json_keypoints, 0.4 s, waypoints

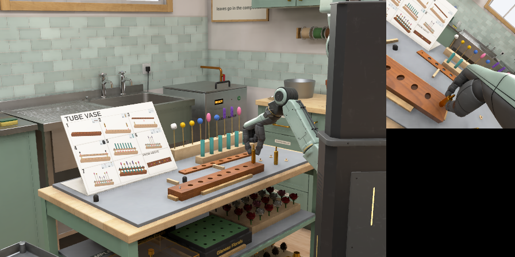R 421 249 97, 0 4 -100, 71 70 3, 1, tips 12 40 149, 26 67 150, 8 54 83, -13 50 74. Base. Camera -1382 484 592, 98 0 -22, 0 -100 -1
{"arm": {"points": [420.1, 244.4, 217.0, 412.9, 241.5, 96.8, 428.2, 256.6, 97.4], "thumb": [12.3, 39.9, 148.6], "index": [26.1, 66.8, 150.4], "middle": [8.2, 54.1, 83.3], "ring": [-13.5, 50.4, 73.9]}, "base": [0.0, 0.0, 0.000]}

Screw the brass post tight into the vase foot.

{"arm": {"points": [419.8, 244.4, 217.3, 413.2, 241.9, 97.0, 427.4, 256.0, 97.6], "thumb": [20.2, 37.4, 147.7], "index": [21.0, 69.9, 150.1], "middle": [8.2, 54.1, 83.2], "ring": [-13.5, 50.4, 74.7]}}
